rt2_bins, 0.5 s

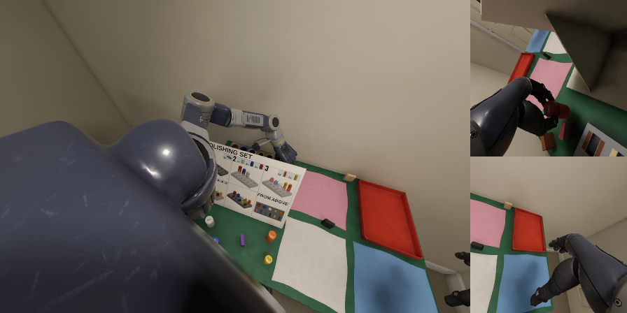R 461 -240 309, 0 0 -100, 100 0 0, 96, tips 15 -12 123, 21 106 124, 4 106 125, -13 107 122, -28 104 102. L 527 256 108, 20 0 -98, 1 100 0, 24, tips 15 -27 124, 24 -68 126, 5 -65 124, -10 -42 56, -22 -42 51. Base. Head 52 52. Camera 81 59 739, 38 48 -79, 79 -62 0

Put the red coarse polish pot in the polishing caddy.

0 128 128 128 128 128 128 0 128 128 128 128 128 128 128 128 128 128 128 128 128 128 128 130 190 143 128 128 172 229 128 127 127 128 129 127 128 129 128 128 127 127 128 128 128 128 128 128 128 128
